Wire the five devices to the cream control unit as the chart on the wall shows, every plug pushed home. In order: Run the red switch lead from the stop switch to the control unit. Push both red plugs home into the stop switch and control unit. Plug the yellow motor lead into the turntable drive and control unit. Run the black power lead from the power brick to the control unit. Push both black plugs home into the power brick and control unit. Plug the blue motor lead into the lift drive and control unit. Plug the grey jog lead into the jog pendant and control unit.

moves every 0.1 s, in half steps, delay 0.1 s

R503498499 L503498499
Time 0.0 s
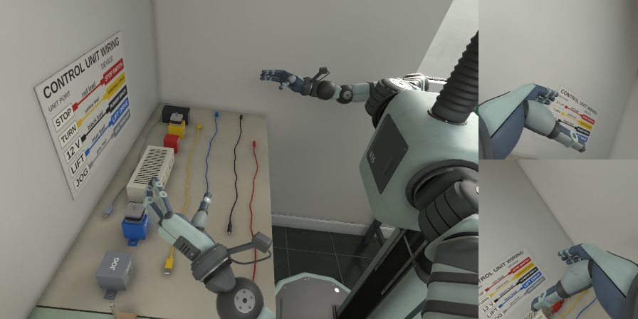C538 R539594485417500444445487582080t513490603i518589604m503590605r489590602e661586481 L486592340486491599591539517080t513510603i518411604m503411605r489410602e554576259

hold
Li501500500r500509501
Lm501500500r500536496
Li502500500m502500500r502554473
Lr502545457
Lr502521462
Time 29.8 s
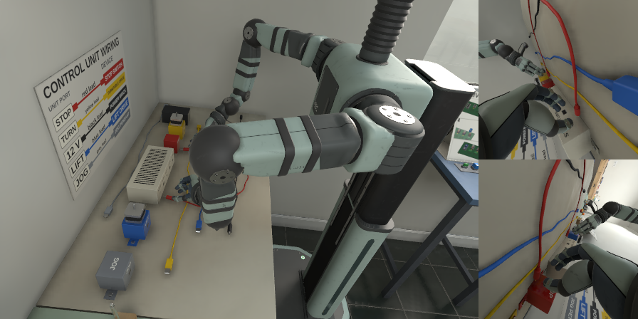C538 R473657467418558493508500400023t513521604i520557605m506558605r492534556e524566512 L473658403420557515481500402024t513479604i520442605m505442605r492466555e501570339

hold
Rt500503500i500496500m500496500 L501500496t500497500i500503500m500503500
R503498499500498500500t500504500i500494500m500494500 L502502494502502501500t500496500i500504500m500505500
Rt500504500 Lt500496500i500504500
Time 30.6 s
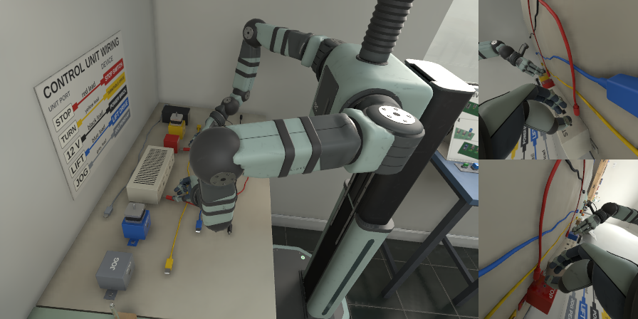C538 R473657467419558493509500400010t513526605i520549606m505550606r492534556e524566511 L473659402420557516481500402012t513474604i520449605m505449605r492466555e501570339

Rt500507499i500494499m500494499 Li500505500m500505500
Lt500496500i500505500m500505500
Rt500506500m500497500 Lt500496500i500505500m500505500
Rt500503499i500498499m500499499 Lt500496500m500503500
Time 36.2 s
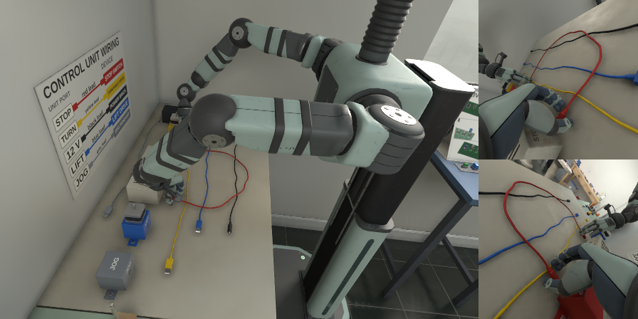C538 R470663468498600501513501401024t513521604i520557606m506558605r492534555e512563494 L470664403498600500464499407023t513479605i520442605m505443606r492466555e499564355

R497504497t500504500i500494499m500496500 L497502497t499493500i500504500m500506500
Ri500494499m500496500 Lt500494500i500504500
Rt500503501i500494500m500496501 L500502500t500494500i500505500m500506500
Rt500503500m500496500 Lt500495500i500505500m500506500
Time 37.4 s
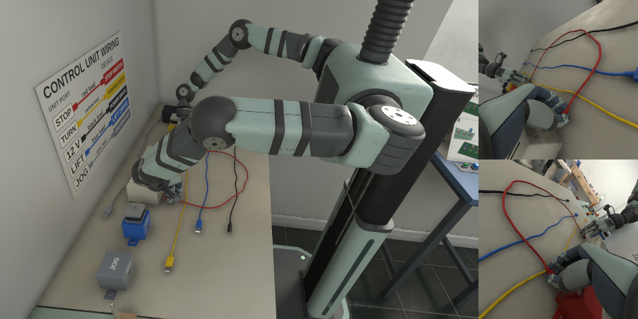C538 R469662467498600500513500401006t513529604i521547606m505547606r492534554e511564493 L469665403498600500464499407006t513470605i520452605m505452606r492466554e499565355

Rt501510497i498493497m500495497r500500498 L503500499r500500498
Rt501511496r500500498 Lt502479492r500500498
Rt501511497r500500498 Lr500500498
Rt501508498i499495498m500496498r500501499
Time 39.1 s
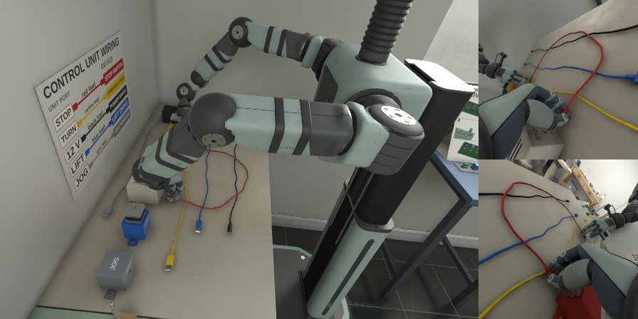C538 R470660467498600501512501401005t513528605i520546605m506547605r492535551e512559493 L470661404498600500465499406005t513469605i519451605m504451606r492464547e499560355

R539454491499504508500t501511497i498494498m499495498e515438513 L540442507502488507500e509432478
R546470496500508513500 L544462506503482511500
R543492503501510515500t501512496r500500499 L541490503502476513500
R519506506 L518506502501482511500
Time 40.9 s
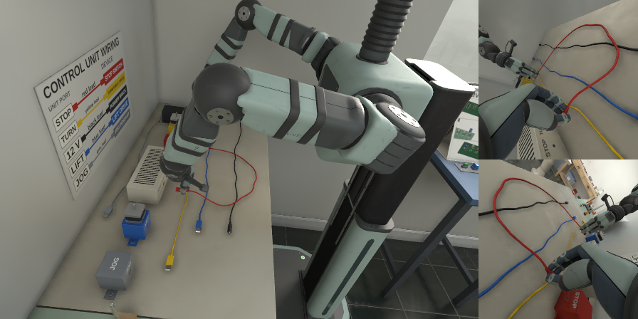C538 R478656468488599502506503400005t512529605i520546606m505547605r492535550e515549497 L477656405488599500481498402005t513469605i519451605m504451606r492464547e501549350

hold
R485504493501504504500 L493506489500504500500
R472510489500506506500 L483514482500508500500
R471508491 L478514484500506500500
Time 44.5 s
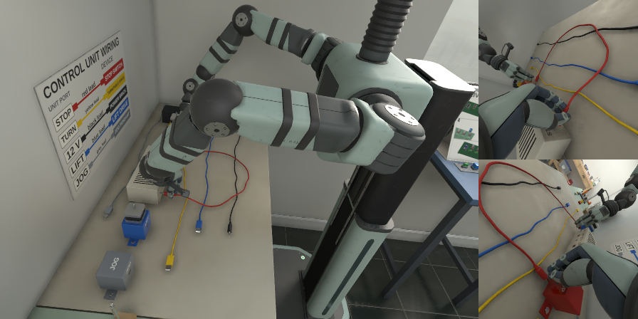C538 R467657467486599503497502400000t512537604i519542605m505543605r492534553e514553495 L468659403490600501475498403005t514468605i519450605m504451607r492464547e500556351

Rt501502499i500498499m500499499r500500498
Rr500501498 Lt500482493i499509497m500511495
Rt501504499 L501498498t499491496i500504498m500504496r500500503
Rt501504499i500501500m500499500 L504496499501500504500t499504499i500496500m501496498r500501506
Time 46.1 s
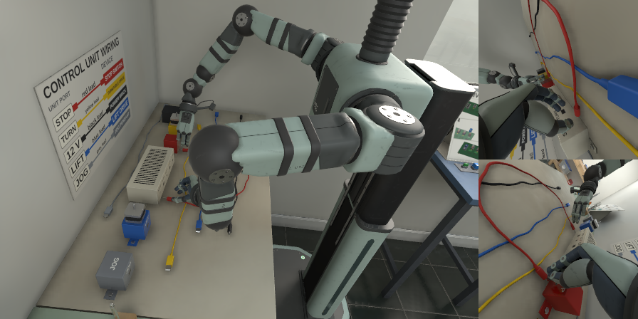C538 R467657466486599503497502400000t512534604i520539605m505542605r492535551e514553496 L472659402419557515482500402024t513479604i520442605m505442605r492466555e501570340

hold
hold
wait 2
L504498501
hold
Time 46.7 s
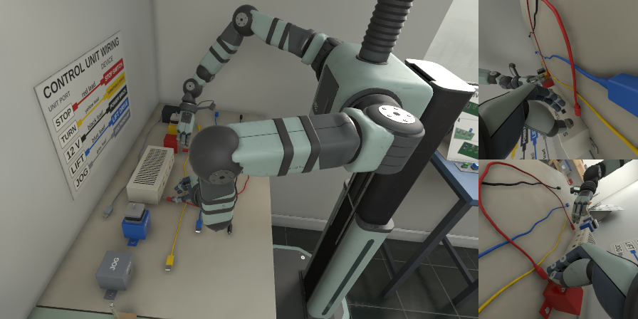C538 R467657467486599503497502400000t512535604i520539605m505542605r492535551e514553496 L472659402419557515481500402024t513479604i520442605m505442605r492466555e501570340

hold
hold
R504494499501496498500t500502499i501502501 L500494500496504486500
R506490500499492496500t500497500i502509502m500505500r500500502 L500488500492506472500
R508488501500490494500t500489500i502514501m500512500r500499504 L500484500490508461500
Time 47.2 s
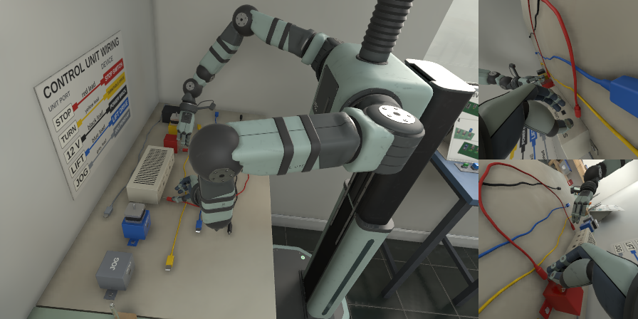C538 R467656467486599503498503400000t512535604i520540605m505542605r492535551e514553495 L473658403422560516480500402024t513479604i520443605m505442605r492466555e501567340

R511490499501490492500t500486500i500515500m500514500r500499504 L500484500486510453500
R511490499501490492500i500515500 L498482499483512448500
R509490499500490494500i499508499 L496480499482512444500
R509490499500492494500t501498500i499502499 L496480499482512444500
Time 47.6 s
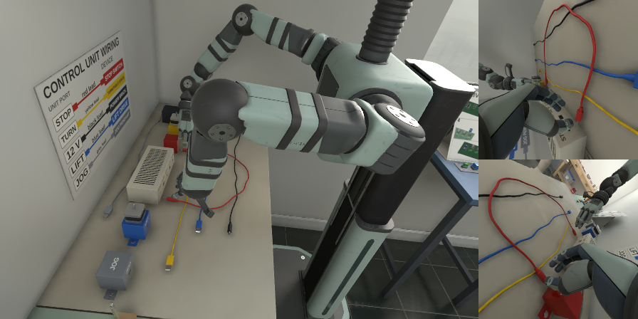C538 R469654467492600502506503400020t512523604i521555606m505555605r492534555e513553494 L473656403446583513472497404024t513479604i520443605m505442605r492466555e501551345

R507490498500492494500i499499499 L498482499483510448500
R507490498499492496500 L498486499485510455500
R507492498499494496500m500501500 L500490500489508463500
R506494500499496496500 L500492500492506472500
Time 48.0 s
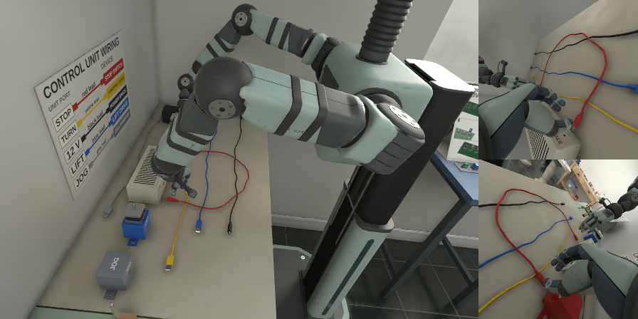C538 R470653467496600501512502401024t513521604i520557605m505557605r492534555e513553494 L473653402482598504464497407024t513479604i520443605m505442605r492466555e501548351

L503494499494504481500
R504496499501498498500 L503496499497502489500
hold
L503498499500500500500
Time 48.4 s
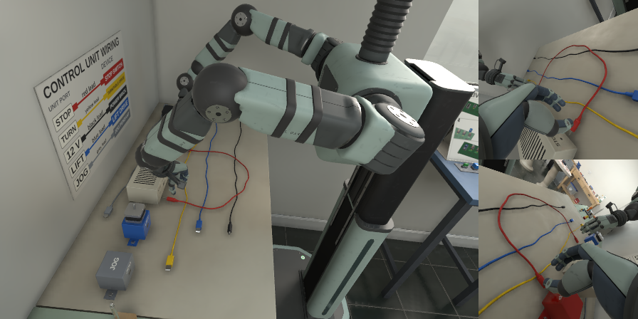C538 R471652467498600501515501401024t513521604i520557605m505558605r492534555e513553493 L473652402498600500461499408024t513479604i520443605m505442605r492466555e500551353

hold
hold
L503500499
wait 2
R499516497 L497516497500496500500
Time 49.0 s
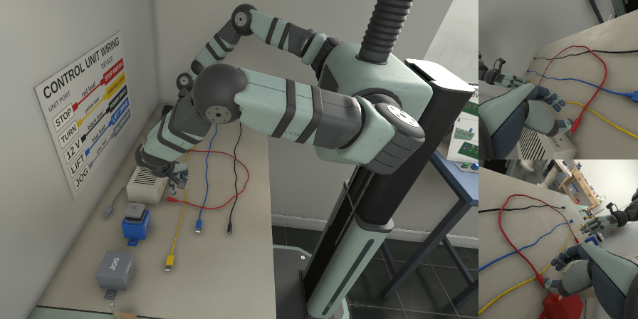C538 R471652467498600501515501401024t513521604i520557605m505558605r492534555e513553493 L473652402498600500461499408024t513479604i520443605m505442605r492466555e500551353

R494532498 L493534496500492500500
R494540498 L490542497500492500500
R494538498 L490542497500494500500
R499528497 L496532499500496500500
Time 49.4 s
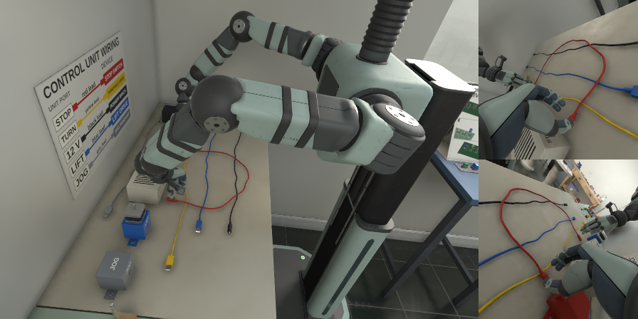C538 R469658467499600501515501401024t513521604i520557605m505558605r492534555e512559493 L471658402498600499465499406024t513479604i520443605m505442605r492466555e500557353

R503518499 L503520499
R503508499 L504510499
R503502499 L503504499
hold
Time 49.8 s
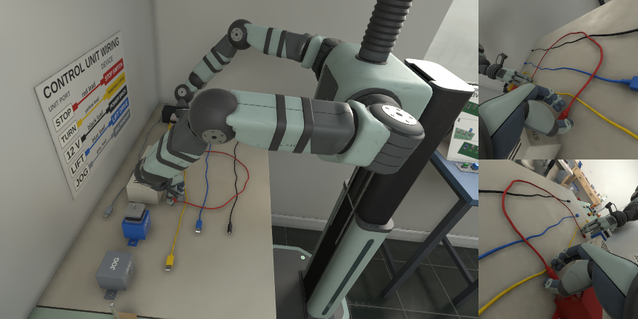C538 R469663467498600501515501401024t513521604i520557605m505558605r492534555e511564492 L471663402498600499467499406024t513479604i520443605m505442605r492466555e499562354

hold
hold
R503500499 L503500499
R503502499 L503502499
hold
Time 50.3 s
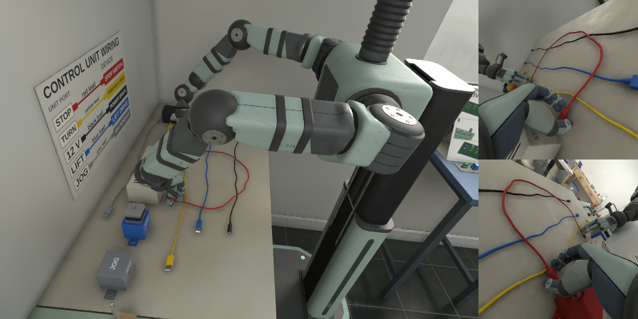C538 R469663467498600501515501401024t513521604i520557605m505558605r492534555e511564492 L470664402498600499467499406024t513479604i520443605m505442605r492466555e499562354

L503500499
hold
Ri500501501
Ri500502501
L503500499
L503502499
hold
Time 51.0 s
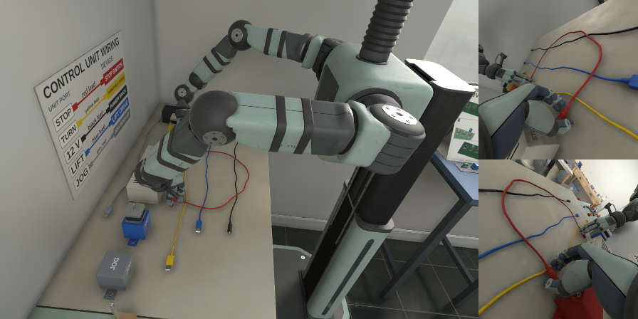C538 R469663466498600501515501401024t513521604i520557605m505558605r492534555e511564492 L471664402498600499467499406024t513479604i520443605m505442605r492466555e499562354

hold
hold
Ri500503500 L501502498
hold
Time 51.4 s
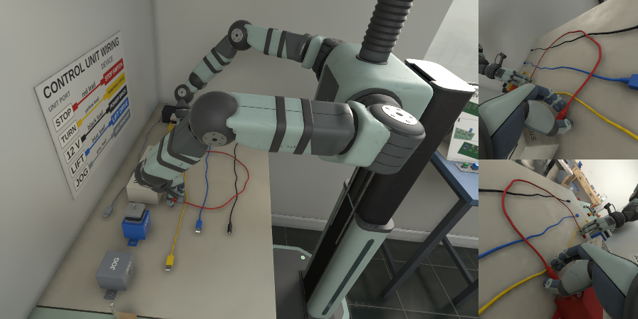C538 R469663466498600501515501401024t513521604i520557605m505558605r492534555e511564492 L471664402498600499467499406024t513479604i520443605m505442605r492466555e499563354

L502502501
Ri500503501
L503500499
Li500499501
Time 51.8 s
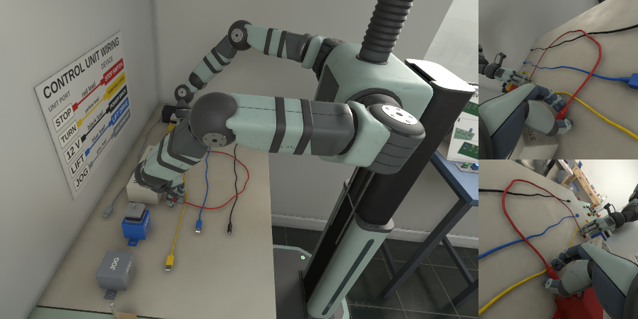C538 R469663467498600501515501401024t513521604i520557605m505558605r492534555e511564492 L471665402498600499467499406024t513479604i520443605m505442605r492466555e499563354

Rt500501500i500501500m500499500 L501500498t500498500i500500501m500502500
Rt500504500i500496500m500496500 L497502503t500495500i500504500m500505500
R501502496 L493504508t500495500i500505500
Rt500504500i500496500m500496500 Lt500495500i500505500m500505500
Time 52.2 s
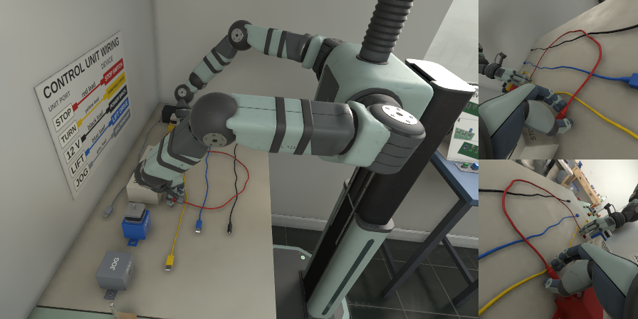C538 R469663466498600501515501401022t513522604i520557605m505557605r492534555e511564492 L470665402498600499466499406021t513478604i520444605m505444605r492466555e499564354

Rt500503500i500495500m500496500 Lt500496500i500505500m500505500
Rt500503500i500495500m500496500 Lt500496500i500505500m500505500
Rt500503500i500494500m500496500 Lt500496500i500506500m500505500
Rt500503500i500499499m500496500 Lt499500500i500506500m500501500
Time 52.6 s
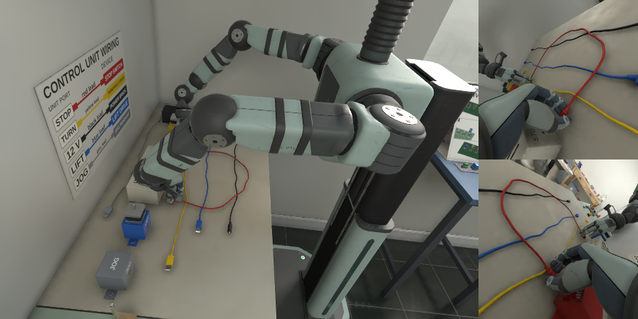C538 R469663466498600501515501401014t513526604i520554606m505552605r492534555e511564492 L470665403498600500466499406010t513473605i520450606m505450605r492466555e499564355

Rt500503500m500496500 Lt500499499i500504499m500501499
Rt500502500 L501504496t500491497i499504498m500504498r500500499
Rt500505499i499494499m500498499 Lt502483495i498506497m500507497r500500498
Rt501512496i498490498m500495497r500500498 Lt502479493i498508497m499509496r500500497
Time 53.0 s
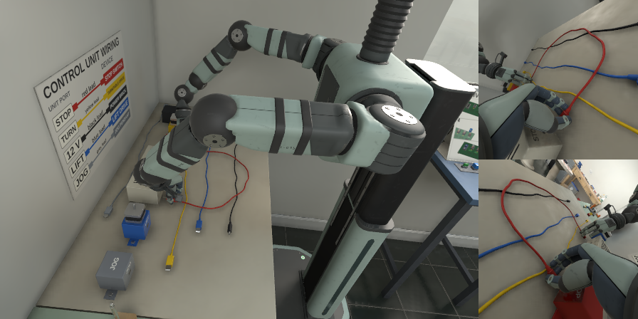C538 R469663466498600501515501401011t513528604i520554605m505549605r492534555e511564492 L469665403498600500466499406008t513473605i521453606m505451605r492466555e499564355

Rt502518493i498487497m499492496 Lt502481493i498508497m499509496
R504502501r500500497 Li498509497r500500498
R507490498 L506492500i498509496r500500498
R512476495499500502500r500500498 L511476504499498502500r500500498
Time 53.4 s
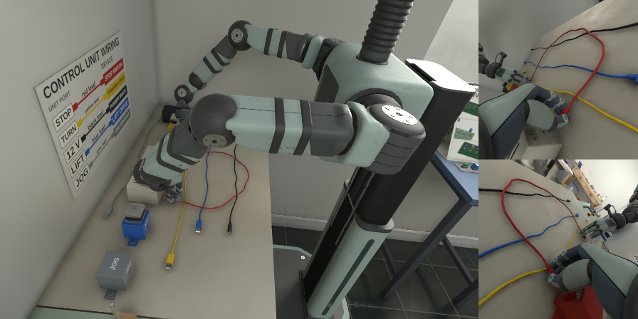C538 R469663466498600501515501401006t513531604i520549605m505549605r492534553e511564492 L469665403498600500466499406006t513470604i520452605m505452605r492466552e499564355

R521460492501502504500t501512496i499493498m500493497r500500498 L523458507501496504500
R535450495500504506500t501510497m500494498r500500498 L538450506502492507500r500500498e507438485
R546462500501506511500r500500498 L543464503501486511500e509446480
R548486507499508515500m500494497r500500498 L542488501502482513500e507466483
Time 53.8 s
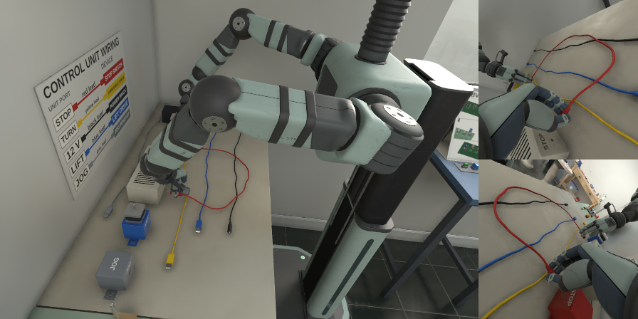C538 R473656465496600501513502401006t513530604i520549605m505548605r492534551e512553493 L474658405495600500470498405006t513470604i520453605m505452605r492466550e500554354

R529504509500506513500t501512496i498495498r500501498 L525506500503486511500r500499498
R504512508 L500512500
R492510504 L490512499499498502500
R494506500
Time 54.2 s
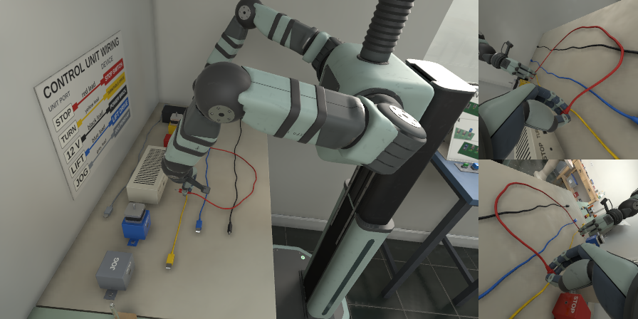C538 R478655467487599502509503400006t513529604i519549605m505548605r492535548e515548495 L478657405488599500479497402006t513470604i520453605m505452605r492466548e501550352

Rm500495498r500501499 Lm500510495r500499499
hold
L503498499
hold
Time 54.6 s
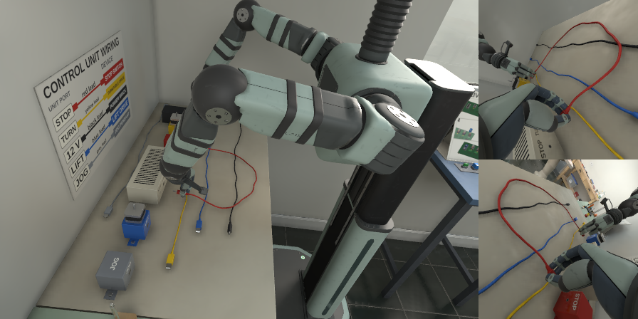C538 R477656467488599501509503400006t513529604i519549605m505548605r492535547e514549495 L477658405488599499479497402006t513471604i520453605m505452605r492465547e501551352

hold
hold
R487504496501500503500 L487506496500494500500
R472510495501500504500 L470510495501490503500
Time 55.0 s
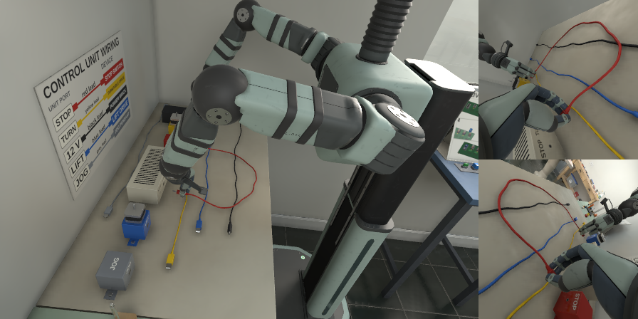C538 R477656467488599501509503400006t513530604i519549605m505548605r492536547e514549495 L477658405488599499479497402006t513471604i521453605m506452605r492464547e501551352

R470510495 L466510493501492503500
R478504497499498502500 L474506496
R488500498 L488502498500498500500
hold
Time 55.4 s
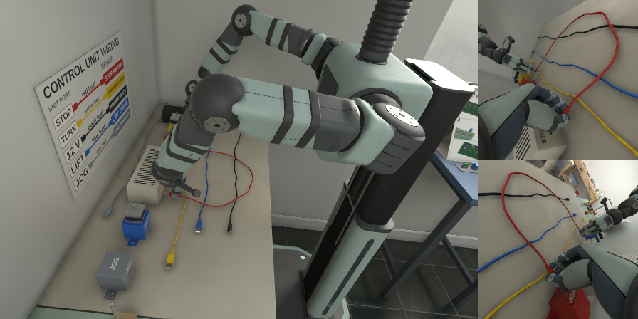C538 R471658467486599501510503401006t513530604i519549605m505548605r492536547e513553494 L471660404487599499484497401005t513471604i521453605m506452605r492464547e500554352

hold
hold
hold
hold
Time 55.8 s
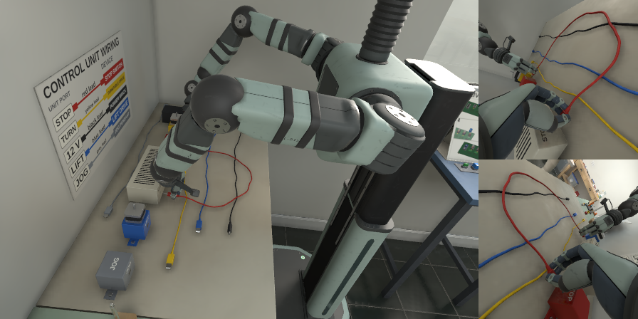C538 R471658467485599501510503401006t513530604i519549605m505548605r492536547e513554494 L470660404487599499485497401005t513471604i521453605m506452605r492464547e500555352

hold
R498500499 L497496497499500502500
R493500502 L491496495t503482493r499499500
R491500501 L489496496
R492500499 L492498499
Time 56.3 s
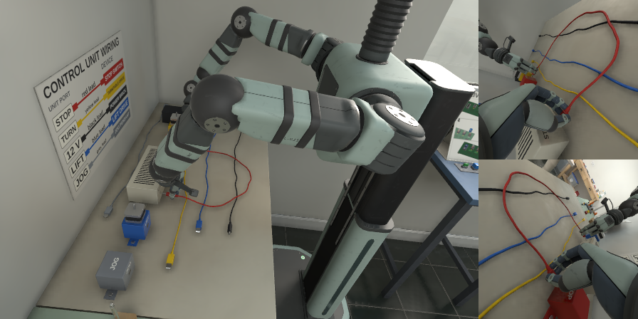C538 R470659467486599501510503401006t513530604i519549605m505548605r492536547e513555494 L469660404486599499485497401006t513471604i521453605m506452605r492464547e500555352

R495498496 L495498503
R497498495
Rt499512496i500494498 L497498501
R497498497t499513495i500493498m500494497 L495500503
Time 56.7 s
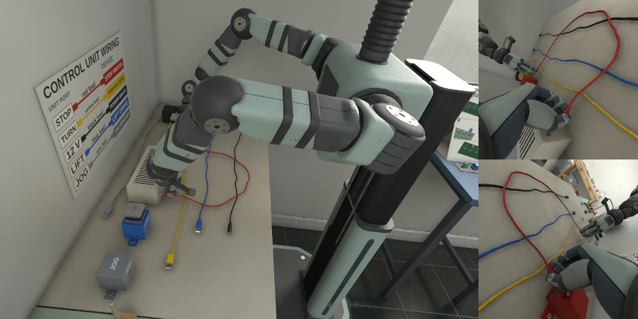C538 R468659467486599501510503401006t514530604i519550605m505548605r492536547e512556494 L468660404486599499485497401006t514471604i521452605m506452605r491463547e500555352

R494496498 L494498500
R492494499t499514495 L490494497
R493494502t499512495i499494498 L487492496
R491492503 L483492494501498503500
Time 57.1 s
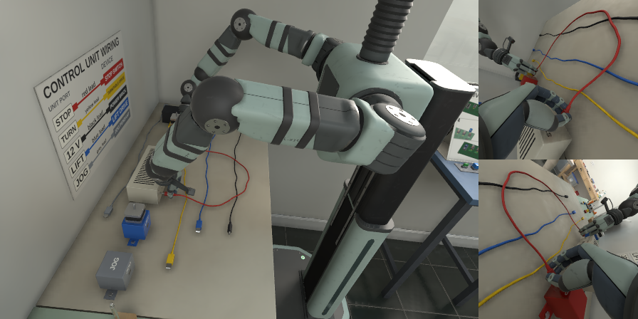C538 R467658467486599501510503401006t514530604i521549606m505548605r492536547e512556493 L468660404487599499485497401005t515470604i521452605m506452605r491463547e500556353

R491494501t499513495m499493497 L483492494t498483493
Rt500515494i498492497m499491496
Rt500515494
Rt501516494i497491497
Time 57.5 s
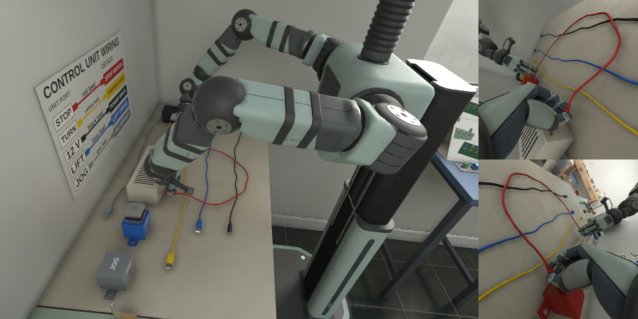C538 R467657467486599501510503401005t513531604i521549606m505549605r492536547e512556493 L467659404487599499485497401005t517469604i522450606m506452605r491463547e500556352

Rm500491496
hold
Rt500512496i499493498m500493497 Lt496484494i496512496
Rt500504499i500497499m500498499 L493498496
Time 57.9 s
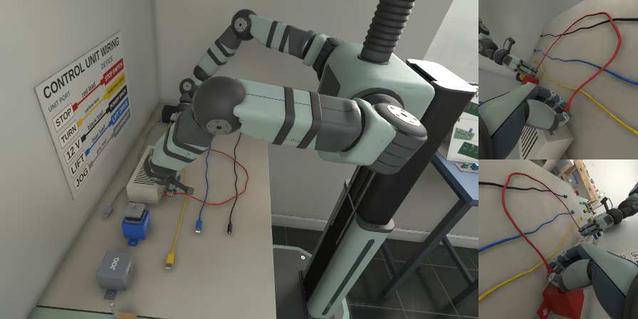C538 R466657467486599501510503401005t513531604i520550606m505548605r492536547e512556493 L467659404487599499485497401005t517469604i522450606m506452605r491463547e500556352

R501500498501500503500t500499500i500500499m499500500 L501498498499500504500
R505500497500500513500i500501500m500501500 L508504496499512508500
R511500497496500524500t500499500 L512508495501524511500
R518500497493500540500i500501500m500501500 L512504495499518508500
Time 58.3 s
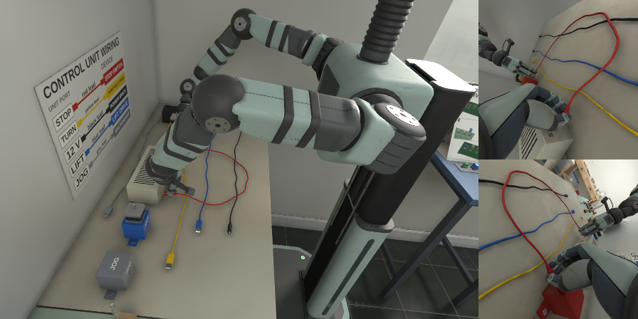C538 R466658467482598501510503401008t514529604i521551606m504549606r492536547e512555494 L468660404485599499481497402005t515470604i520451606m506452605r491463547e500555353

R524502497493500554500t500497500i500503500m500503500e521496538 L509500499
R528504499493502561500t499493500i499507500m500507500r500499502
R526506498493502561500t499491500m500507500r500499504 Lt499482493i499509497m499509496
R520508498493500561500t500494500m501505500r500498505
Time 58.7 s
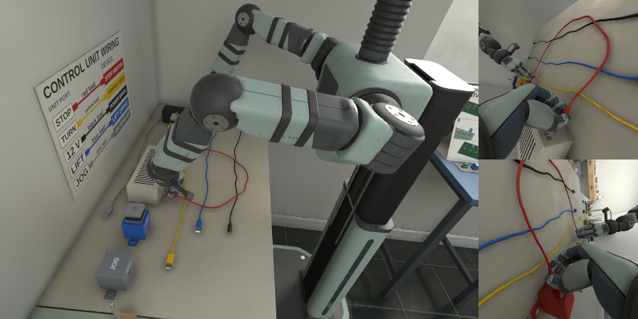C538 R470658466444583496509501400018t513524604i520555606m504554606r492535548e518556503 L469660404481598501474496404005t513470605i519452605m506452605r491463547e500555353

R511506499492500556500t500498500r500499505
R506502500495500541500r500499504
R504500499500500521500r500500503
R503498497
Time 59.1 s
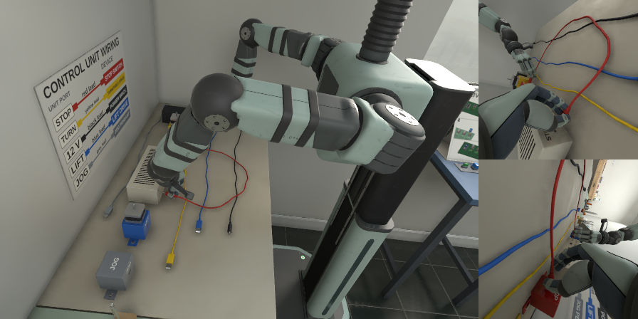C538 R471659467420560494508500400025t513520604i520558606m505558606r492534554e521566508 L469660404481598500474496404005t512470605i520453606m505452606r491463547e500555353

R503498497499500502500
hold
hold
R500498500500498500500t500501500i500496499m500497499 L501498496501492498500t501479491i498510496m499511494
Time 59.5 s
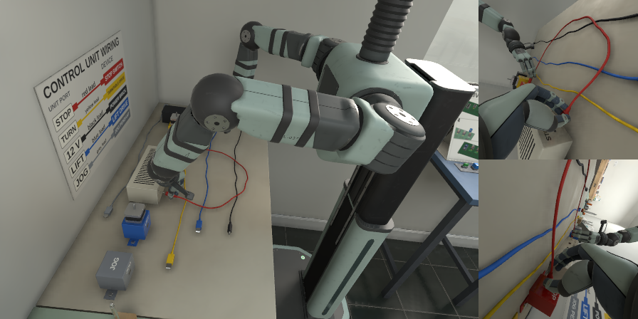C538 R471659466418557493508500400024t513521604i520558606m505558606r492534555e521567509 L469660404481598501474496404005t512470605i520453606m505452606r491463547e500555353

Rt500504500i500493499m500494499 L499498496502484494500t501477489i497511495m499513493
L495498496501488496500t501476489
Rt500504500i500495500m500496500 L492498498i497511495
Rt500503500i500496500m500496500 L496498501i498512495
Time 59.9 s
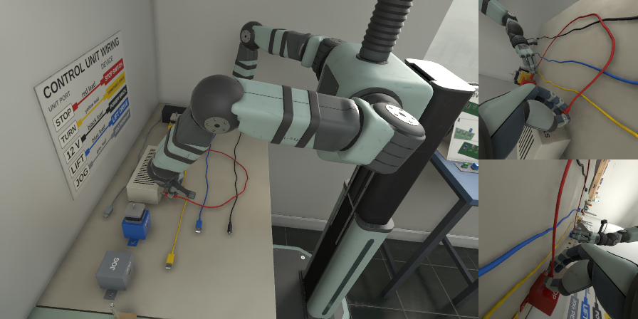C538 R471659467418557493509500400016t513523604i520552605m505553605r492534555e521567509 L468660403484599500481497402005t512470604i520453605m503452605r491463547e500555352

Rt500503500i500496500m500496500 L497498503
Rt500504500i500495500m500496500 L497500503500498500500
Rt500504500i500496500m500496500 L497498501
Rt500504500i500495500m500496500 L494496500500500500500
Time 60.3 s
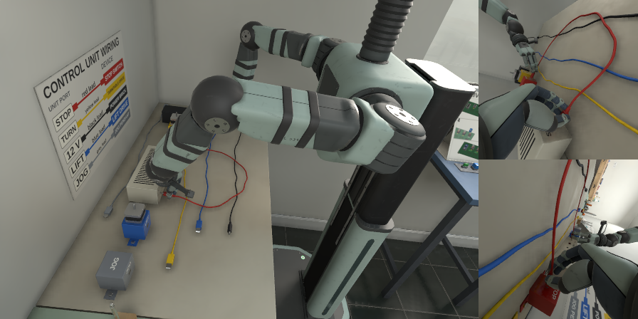C538 R471658467418557493509500400007t513528604i520547605m505548605r492534555e521567509 L467661404484599499482496402005t512470604i520453605m503453605r491463547e500556353

Rt500504500i500495500m500496500 L492494498
R500500500t500499500i500495499m500495500 L489492496
Ri499493498m500495500 L485492495
Rm500495500 L485494495
